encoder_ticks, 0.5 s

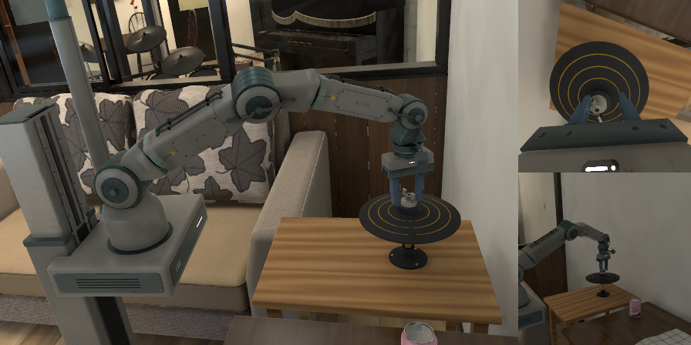R joints 0 57 22 57 -19 68 -88, 724 116 942, 0 0 -100, -95 -30 0, 50. Torso joints 536. Base. Camera 570 -911 1519, -18 89 -42, 98 14 -12
2048,2701,2293,2699,1829,2824,1047,50,536,0,0,2048

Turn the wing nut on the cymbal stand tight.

2018,2630,2266,2837,1856,2754,1223,50,536,0,0,2047
